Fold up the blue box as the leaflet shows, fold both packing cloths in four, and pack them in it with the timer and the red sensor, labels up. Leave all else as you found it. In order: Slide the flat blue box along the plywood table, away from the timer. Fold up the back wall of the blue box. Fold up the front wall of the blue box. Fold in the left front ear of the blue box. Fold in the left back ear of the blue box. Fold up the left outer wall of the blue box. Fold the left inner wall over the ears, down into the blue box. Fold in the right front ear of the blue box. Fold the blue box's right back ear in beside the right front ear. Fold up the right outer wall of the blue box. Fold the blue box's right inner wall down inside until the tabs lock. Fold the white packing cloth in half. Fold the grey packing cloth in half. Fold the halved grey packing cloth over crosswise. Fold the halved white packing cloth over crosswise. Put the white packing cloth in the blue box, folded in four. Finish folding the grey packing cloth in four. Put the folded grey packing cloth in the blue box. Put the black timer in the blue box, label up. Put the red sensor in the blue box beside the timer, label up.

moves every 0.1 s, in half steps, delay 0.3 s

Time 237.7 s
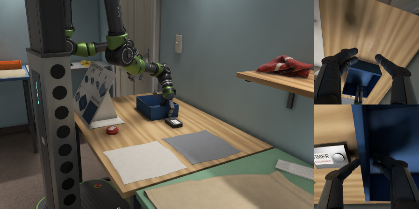C519 R513633590502600495458506591026t500478645i512521646m488521647e454548546 L466602663500600501580499560040t500529646i512472647m488472647e371549621

R500498497 L496500499
hold
hold
R498498499 L498500499
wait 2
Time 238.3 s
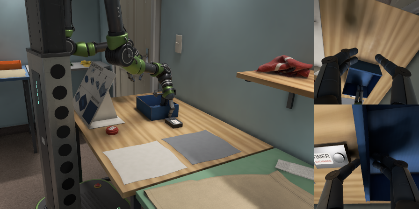C519 R513633590502600495458506591026t500478645i512521646m488521647e454548546 L466602663501600501580499560040t500529646i512472647m488472647e371549620

R498480499
R498462499
R498448499
R497446498
R498444496504500501500
R496444495506500502500
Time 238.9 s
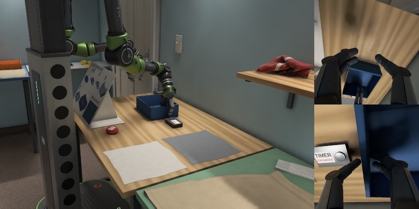C519 R513628590502600495458505591026t500478645i512521646m488521647e453549545 L466602663500600501580499560040t500529646i512472647m488472647e371549620

R497448488514500505500
R499454479520500510500
R500474467527500514500
R502494458529500515500
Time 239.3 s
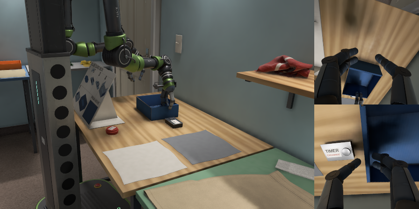C519 R513620590501600497458503591026t500478645i512521646m488521647e450549541 L466602663500600501580499560040t500529646i512472647m488472647e371549620

R500508467523500510500
R501510483
R499510494
R500510500
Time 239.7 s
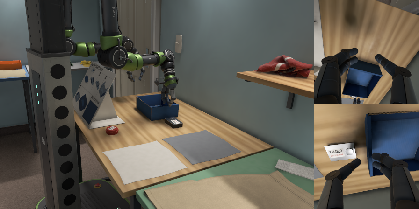C519 R513617584493599514459484590026t500478645i512521646m488521647e445549536 L466602663501600501580499560040t500529646i512472647m488472647e371549620

R500510500
R500508500
R498508499
R497510498
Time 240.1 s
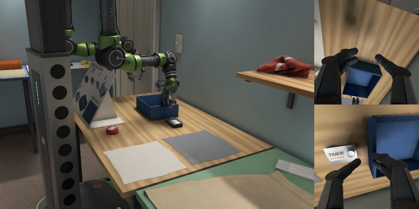C519 R513618584493598516459483589026t500478645i512521646m488521647e445549535 L466602663500600501580499560040t500529646i512472647m488472647e371549621

hold
hold
Ri500501501
hold
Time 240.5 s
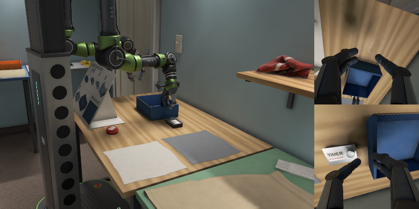C519 R513619584493598516459482589026t500478645i512520646m488521646e445549535 L465602663501600501580499560040t500529646i512472647m488472647e371549620

hold
R498510499i500502501
hold
R498512499
R497514498
Rm500501502
Ri500503501
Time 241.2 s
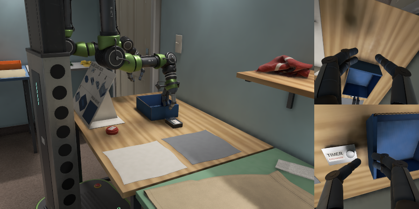C519 R513619584493598517458482589025t500478645i512520646m488521646e445549535 L465602663501600501580499560040t500529646i512472647m488472647e371549621

Ri500504502
hold
hold
R497484498m500501502
R498458499497498500500t500499500i500504502
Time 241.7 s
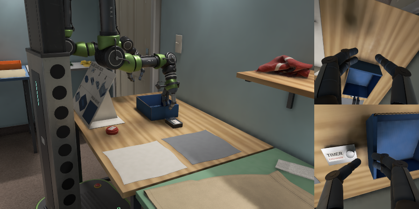C519 R513619584493598517458481589026t500478645i512520646m488521646e445549535 L465602663501600501580499560040t500529646i512472647m488472647e371549621

R499448502497486498500i500504501
R499454502498472496500i500500499m500500499
R494468501498460496500i500498499
R495476504498456496500t500499500
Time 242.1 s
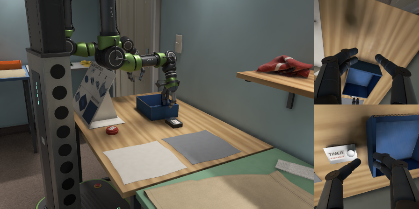C519 R514614584493598516457482588029t500477645i512524648m488522648e444549535 L466602663500600501580499560040t500529646i512472647m488472647e371549621

R495478506499454494500
R495482509499454494500i500500499
R496482512499452494500
R495484514499454494500t500499500i500501500m500501500
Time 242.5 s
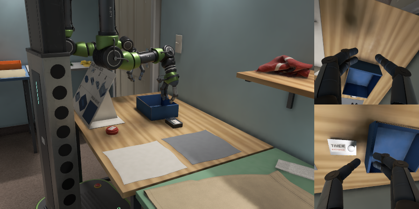C519 R513609585491599513434485573029t500476645i512522647m488522647e442549533 L466602663501600501580499560040t500529646i512472647m488472647e371549620

R492484517499454494500
R491486518499454494500i500501500m500501500
R490486520499454494500
R490486523499454494500t500499500i500501500m500501500
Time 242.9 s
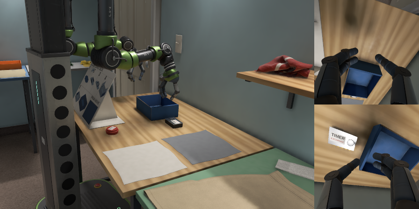C519 R512607587491599510418487555030t500476645i512523647m488523647e441549531 L466602663500600501580499560040t500529646i512472647m488472647e371549621

R490488523499454494500
R489490527499452494500i500501500
R488490529499452494500
R487492530499454494500t500499500i500501500m500501500
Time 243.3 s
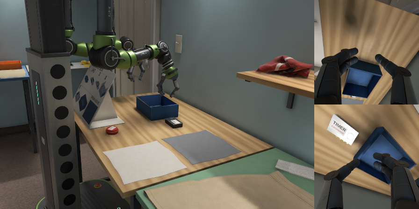C519 R511605591492599507405490531032t500475645i512524647m488524647e440549529 L466602663500600501580499560040t500529646i512472647m488472647e371549620

R486492532499454494500
R486492535499454494500i500501500
R485492536501454496500
R485494539501454496500t500499500i500501500m500501500
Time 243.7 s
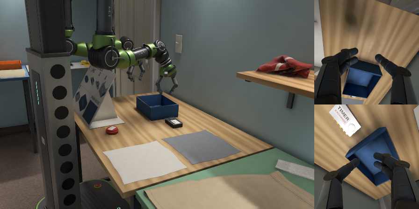C519 R509603596494600504400494504033t500474645i512524647m488524647e439549528 L466602663500600501580499560040t500529646i512472647m488472647e371549621

R484496541501454496500
R483496542499454494500i500501500
R481496544499454494500
R482496547499454494500t500499500i500501500m500501500
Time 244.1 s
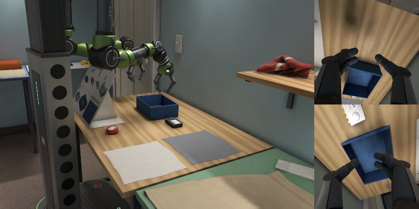C519 R507603603496600501404497473035t500473645i512525647m488525647e440549528 L466602663500600501580499560040t500529646i512472647m488472647e371549621

R481498548501454496500
R482498547501456496500
R487498533500468497500
hold
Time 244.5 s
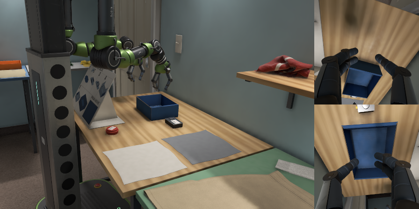C519 R504602610499600500413499451037t500472645i512526647m488526647e442549530 L466602663500600501580499560040t500529646i512472647m488472647e371549621

hold
hold
hold
B499499500
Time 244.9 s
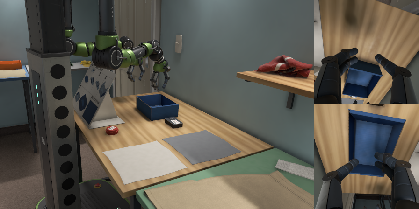C519 R503602615500600499421500439037t500472645i512526647m488526647e443549531 L466602663500600501580499560040t500529646i512472647m488472647e371549620

B496494499
B491488497
B486482496
B482476495
B477469494
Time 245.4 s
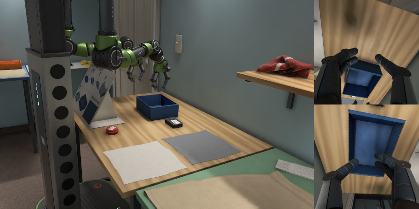C519 R503602613500600499420499439037t500472645i512526647m488526647e442549528 L466602662501600500580499560040t500529646i512472647m488472647e371549618

B473464493
B469459492
B466455491
B463451490
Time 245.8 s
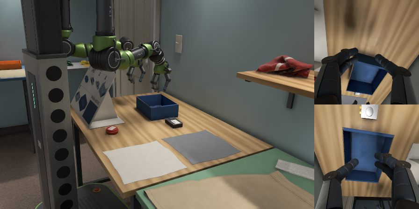C519 R503602597500600499419500441037t500472645i512526647m488526647e442549511 L467602646501600500581499559040t500529646i512472647m488472647e372549603

B461448490
B459446489
B457444489
B456442488
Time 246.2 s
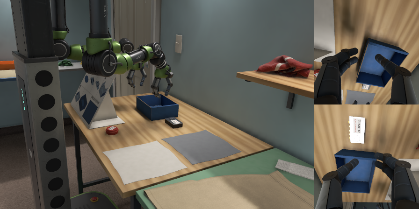C519 R504602570500600499418500443037t500472645i512526647m488526647e440549485 L470602620501600500582499557040t500529646i512472647m488472647e373549578

B456441488
B456442488
B456443489
B457444489
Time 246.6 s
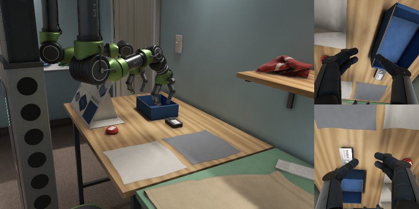C519 R504602536500600500416500446037t500472645i512526647m488526647e437549453 L471602587501600501584499554040t500529646i512472647m488472647e373549548

B459446489
B462449489
B464453490
B467456491
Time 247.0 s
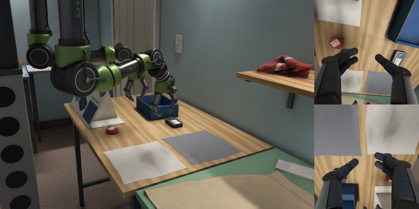C519 R503602501500600500414500449037t500472645i512526647m488526647e434549422 L472602554501600501586499551040t500529646i512472647m488472647e373549519

B471461493
B475466494
B479472494
B483478495
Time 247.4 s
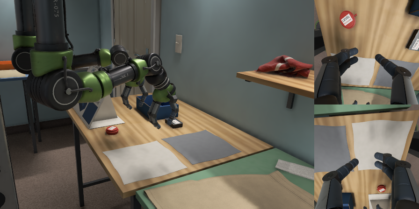C519 R501602473500600500413500451037t500472645i512526647m488526647e430549397 L472602527501600501587499549040t500529646i512472647m488472647e372549496

B488484497
B493490498
hold
hold
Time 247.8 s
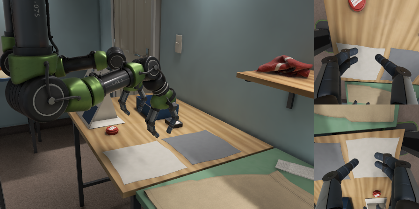C519 R500602458500600500412500452037t500472645i512526647m488526647e428549384 L471602511501600501588499547040t500529646i512472647m488472647e371549484

hold
hold
hold
hold
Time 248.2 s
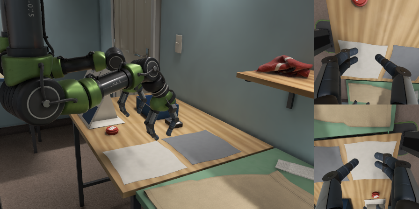C519 R500602456500600500412500453037t500472645i512526647m488526647e427549383 L471602510501600501588499547040t500529646i512472647m488472647e371549483

R475510487 L481510481
R455522478 L465522468
R440532472 L452534458
R437536470 L450536457
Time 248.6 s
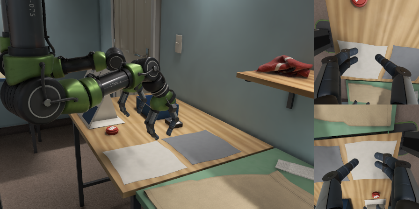C519 R500602456500600500412500453037t500472645i512526647m488526647e427549383 L471602510501600501588499547040t500529646i512472647m488472647e370549483

R440540472 L452540458
R444544474t500499500i500501500m500501500 L456544460
R452546476 L460546465
R455548478500502500500 L464548469
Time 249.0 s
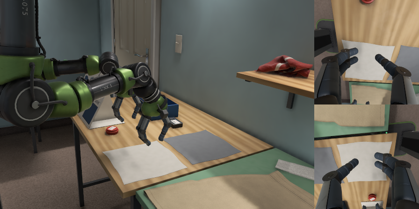C519 R489608451500600500412500453037t500472645i512526647m488526647e421548374 L463608502501600501588499547040t500529646i512472647m488472647e361548482

R460548481 L468550471499502502500
R464550483 L473550474
R467552485 L476552478
R473554487 L478552481
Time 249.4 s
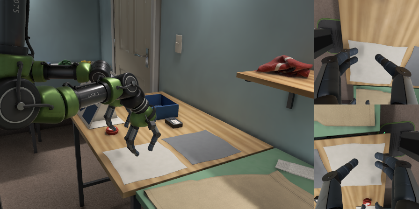C519 R482615448500600499412500453039t500471645i512527647m488527647e419547368 L457616497501600501588499547040t500529646i512472647m488472647e356547483

R479556489 L484556484
R482558490 L487556486
R486562492 L490560490
R491560495 L491560491
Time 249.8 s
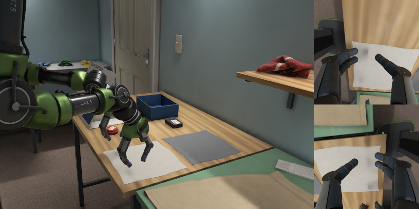C519 R477624445500600499411500453039t500471645i512527647m488527647e418546366 L453625493500600500589500546040t500529646i512472647m488472647e354546484

R495544497 L494544494
hold
L498506499
hold
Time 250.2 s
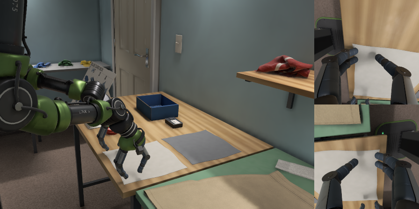C519 R475635444500600499412500453039t500471645i512527647m488527647e420546367 L452635492500600500589500546040t500529646i512472647m488472647e356547485

hold
R498500499
hold
L502500501
hold
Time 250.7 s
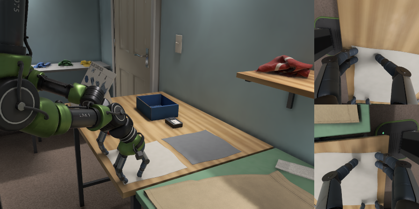C519 R475637444500600500412500453039t500471645i512527647m488527647e420547367 L451637492500600500589500546040t500529646i512472647m488472647e357547485

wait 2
R499502502501500503500 L500500500498500504500
R501502503499500506500 L500502500497500505500
R501502503 L500502500497500505500
R502502501498500504500m500499500 Li500501500
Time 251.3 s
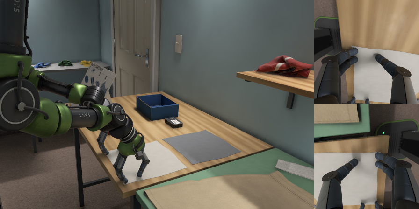C519 R475637444500600500412500453039t500471645i512527647m488527647e420547368 L452637492500600500589500546040t500529646i512472647m488472647e357547485

Rt500504499i500497499m500496499 L500502500t500495499i500505499m500504499
R502502501t500509498i500493498m500492498 L502502501t500497500i500504500m500504500
R504500502t500517495i500487497m500486496 Lt500495499i500504499m500504499
R504500502t500522492i500482495m500482494 L504502502t500489497i500508498m500509498
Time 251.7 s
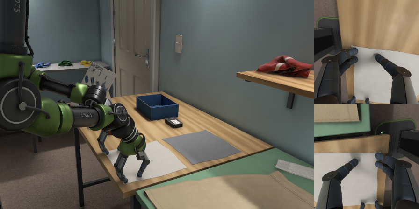C519 R475637444497600499412497453038t500472645i512527647m488527647e420547369 L452637492497600499589503546039t500528645i512472647m488472647e358547484

R504498502t500518493i500484496m500485495 Lt500500501i500501500m500501500
R504500502t500508498i500491498m500492498 L504500502t500495499i500505499m500505499
R504500502t500486507i500510504m500511505 L504500502t500501502i500501501m500500501
R504500502t500486508i500509505m500510506 L504500502t500498500i500502500m500502500
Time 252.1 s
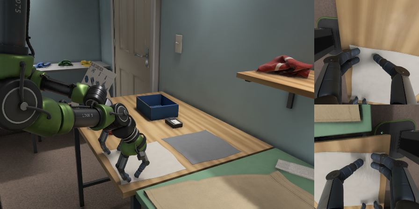C519 R476637445497600499412497453002t500492639i512512643m488510642e420547370 L452637492497600499589503546023t500520644i512479645m488480645e359547484

R504498502i500508504m500508504 L504500502t500491497i500507498m500507498
R504498502t500499502i500500501m500500501 L504500502t500498501i500503501m500503501
R504500502t500505499i500496499m500495499 L505500503i500502501m500502501
R504502502t500513495i500489496m500489496 L505498503t500500503i500502502m500501502
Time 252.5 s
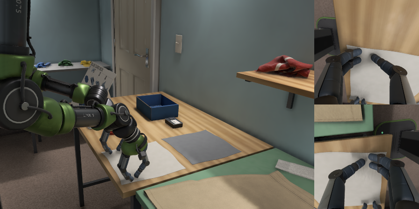C519 R476637445497600499412497453013t500485644i512515646m488516646e420547370 L453637493497600499589503546020t500518644i512481646m488481646e360547484

R504502502t500520490i500483493m500483493 L505500503i500503501m500504501
R505500503t500498503i500501502m500500502 Lt500494498i500506498m500506498
Rt500493504i500505503m500505503 L504502502t500485492i500514494m500514494
R505498503t500500501i500499500m500499500 L504500502t500479489i500519492m500518492
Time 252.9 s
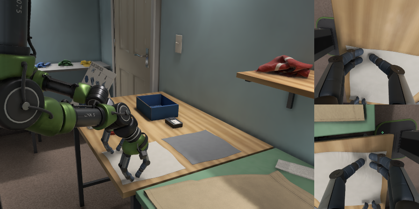C519 R477637446497600499412497453000t500493642i512509644m488509644e421547371 L454637493497600499589503546011t500513645i512485647m488484647e360548484

Rt500501502i500498501m500497501 L505498503i500514494
R504500502t500500502m500498501 L504498502i500510496m500510496
Rt500500502i500499502m500498502 Lt500507506i500498504m500497504
Rt500502501i500497501m500496501
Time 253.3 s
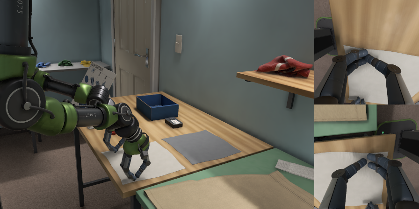C519 R478637446497600499412497453000t500493643i512508645m488508645e421548372 L455637493497600499589503546000t500501639i512496643m488496643e361548484

R500500500t500503501i500496500m500495500 Lt500504505i500500503m500500503
Rt500504501i500495500m500494500 Lt500499502i500504501m500503501
Rt500504500i500494500 Lt500497501i500505500m500505500
Rt500510495i500491496m500490495 Lt500495500m500506499
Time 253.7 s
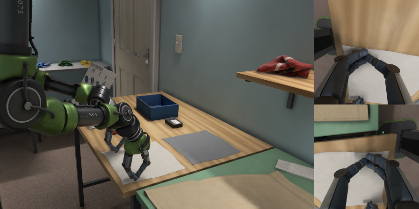C519 R478637446497600499412497453000t500495645i512506647m488505647e421548372 L455637494497600499589503546000t500506644i512495646m488493646e362548484

Rt500519489i500484492m500482491 Lt500490495i500509496m500508496
Rt500525484i500479489m500478488 Lt500481489i500517491m500515492
Lt500476484i500522488m500520489
Lt500477486i500520489
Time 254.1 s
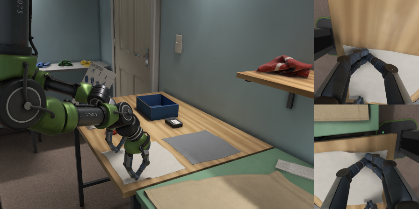C519 R478637446497600499412497453000t500497646i512503647m488503647e421548372 L455637494497600499589503546000t500505646i512497648m488496647e362548484

Ri500482490 Lt500479487
hold
hold
Rt500521487
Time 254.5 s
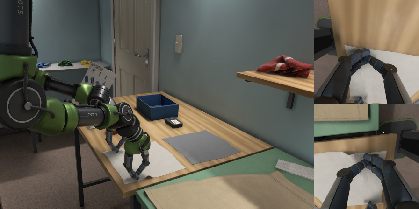C519 R478637446497600499412497453000t500500644i512501646m488500647e421548372 L455637494497600499589503546000t500501644i512500646m488499646e362548484

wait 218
R498492499501500498500t500518489i500485491m500484491 L500490500501500498500t500483490i500515491m500514492
R498482499503500495500t500508495i500493496m500493496 L498482499503500495500t500493496i500506496m500506497
R498482499t500491500i500508499m500508499 L498482499t500509501i500491500m500492500
Rt500487501i500511500m500512500 Lt500512502i500488501m500489501
Li500490501
hold
hold
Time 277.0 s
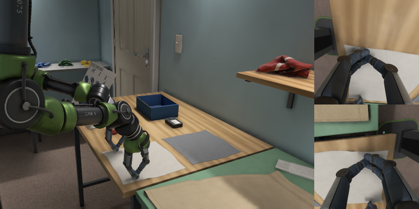C519 R478635446499600500412499453000t500496644i512504645m488504646e420547370 L455635494499600500589501546000t500504644i512496646m488496646e360547484

Rt500497500i500504500m500503500 Lt500504500i500497500m500497500
Ri500503500m500503500 Li500497500m500497500
L499498497
hold
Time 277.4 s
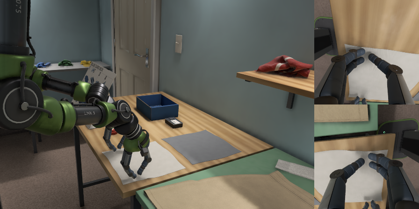C519 R478635446499600500412499453010t500486645i512513646m488513647e420547370 L455635494499600500589501546009t500514646i512487647m488487647e360547484

Rt500497500i500503500m500503500 Lt500503500i500497500m500497500
L498500499
hold
hold
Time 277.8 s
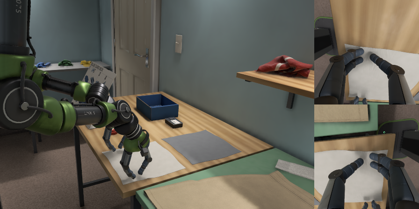C519 R478635446499600500412499453014t500484645i512515646m488515647e420547370 L455634493499600500589501546014t500516646i512485647m488485647e360547484

Rt500497500i500503500m500503500 Lt500503500i500497500m500497500
L498498499
R497498501
hold
Rt500497500i500503500m500503500 Lt500503500i500496500m500497500
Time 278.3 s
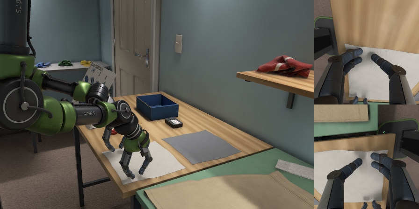C519 R478635446499600500412499453022t500480645i512519646m488519647e420547370 L455635493499600500589501546022t500520646i512481647m488481647e360547484

L496500498
hold
hold
Rt500497500i500503500m500503500 L499498497t500503500i500497500m500496500
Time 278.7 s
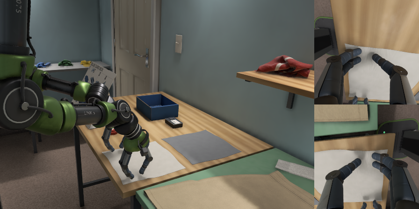C519 R478634446499600500412499453027t500477645i512521646m488521647e420547370 L455634493499600500589501546027t500523646i512478647m488479647e359547484

hold
hold
hold
Rt500497500i500503500m500503500 Lt500503500i500497500m500497500
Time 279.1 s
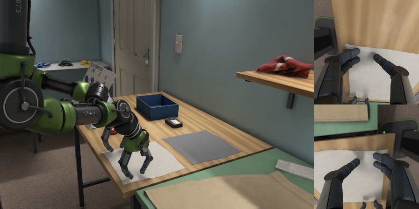C519 R478634446499600500412499453032t500475645i512524647m488524647e420547370 L455634493499600500589501546033t500526646i512475647m488476647e359547484

R500498500i500503500
hold
L498498499
Rt500497500i500503500m500503500 Lt500503500i500497500m500497500
hold
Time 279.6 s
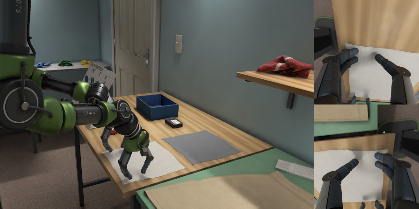C519 R478634446499600500412499453039t500471645i512528647m488527647e420547370 L455634493499600500589501546040t500529646i512472647m488472647e359547484

L496500498
hold
Rt500497500i500503500m500504500 Lt500503500i500497500m500497500
R497498501i500503500
hold
